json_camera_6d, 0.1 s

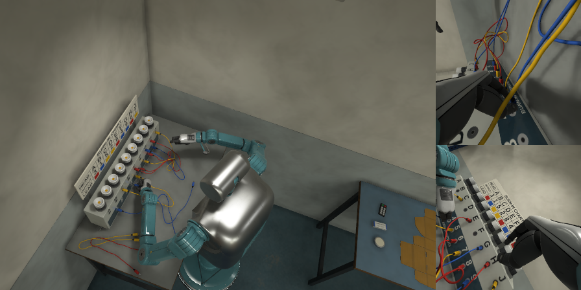R -251 -14 1749, -78 18 61, -63 -17 -76, 13, tips 15 27 124, 16 66 126, 6 44 74. L -468 238 1779, -78 11 61, -32 77 -55, 0, tips 16 -37 124, 16 -58 125, 6 -45 62. Base. Camera 1726, 14 -54 -83
{"right": {"position": [-0.251, -0.014, 1.749], "rotation": [0.032, 0.970, -0.243, -0.631, -0.169, -0.757], "gripper": 0.013, "thumb": [0.015, 0.027, 0.124], "index": [0.016, 0.066, 0.126], "middle": [0.006, 0.044, 0.074]}, "left": {"position": [-0.468, 0.238, 1.779], "rotation": [0.534, 0.626, 0.568, -0.323, 0.772, -0.548], "gripper": 0.000, "thumb": [0.016, -0.037, 0.124], "index": [0.016, -0.058, 0.125], "middle": [0.006, -0.045, 0.062]}, "base": [0.000, 0.000, 0.000]}

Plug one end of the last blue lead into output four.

{"right": {"position": [-0.251, -0.014, 1.748], "rotation": [0.032, 0.970, -0.243, -0.631, -0.169, -0.757], "gripper": 0.013, "thumb": [0.015, 0.027, 0.125], "index": [0.015, 0.066, 0.126], "middle": [0.006, 0.044, 0.074]}, "left": {"position": [-0.473, 0.236, 1.778], "rotation": [0.530, 0.631, 0.566, -0.327, 0.768, -0.550], "gripper": 0.000, "thumb": [0.020, -0.063, 0.113], "index": [0.021, -0.032, 0.112], "middle": [0.006, -0.045, 0.063]}, "base": [0.000, 0.000, 0.000]}
